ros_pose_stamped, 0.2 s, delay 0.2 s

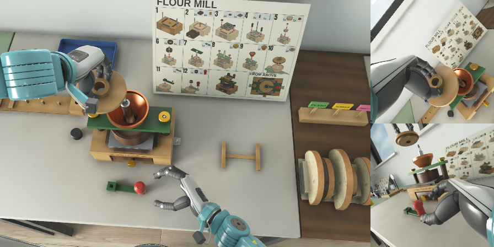R 320 -53 49, 4 91 -42, 97 6 23, 54, tips 15 12 124, 24 81 125, 7 82 125. L 470 74 316, 2 0 -100, -97 23 -2, 33, tips 15 -21 124, 24 -70 125, 6 -68 125. Base. Camera 119 -123 918, 42 1 -91, 6 -100 2
right_pose: {position: {x: 0.3199, y: -0.0532, z: 0.0492}, orientation: {x: -0.530, y: -0.655, z: -0.434, w: 0.318}}
right_gripper: {position: 0.0541}
right_thumb: {thumb_x: 0.0149, thumb_y: 0.0123, thumb_z: 0.1242}
right_index: {index_x: 0.0242, index_y: 0.0811, index_z: 0.1251}
right_middle: {middle_x: 0.0067, middle_y: 0.0817, middle_z: 0.1249}
left_pose: {position: {x: 0.4699, y: 0.0740, z: 0.3163}, orientation: {x: -0.622, y: 0.783, z: -0.006, w: 0.008}}
left_gripper: {position: 0.0335}
left_thumb: {thumb_x: 0.0153, thumb_y: -0.0208, thumb_z: 0.1242}
left_index: {index_x: 0.0241, index_y: -0.0704, index_z: 0.1253}
left_middle: {middle_x: 0.0060, middle_y: -0.0681, middle_z: 0.1250}
base: {forward: 0.0000, left: 0.0000, turn_left: 0.000}

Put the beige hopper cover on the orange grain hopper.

right_pose: {position: {x: 0.3199, y: -0.0531, z: 0.0493}, orientation: {x: -0.530, y: -0.655, z: -0.435, w: 0.319}}
right_gripper: {position: 0.0538}
right_thumb: {thumb_x: 0.0152, thumb_y: 0.0127, thumb_z: 0.1240}
right_index: {index_x: 0.0242, index_y: 0.0812, index_z: 0.1251}
left_pose: {position: {x: 0.4821, y: 0.0331, z: 0.2744}, orientation: {x: -0.612, y: 0.790, z: -0.011, w: 0.009}}
left_gripper: {position: 0.0186}
left_thumb: {thumb_x: 0.0168, thumb_y: -0.0415, thumb_z: 0.1189}
left_index: {index_x: 0.0224, index_y: -0.0584, index_z: 0.1223}
left_middle: {middle_x: 0.0056, middle_y: -0.0591, middle_z: 0.1213}
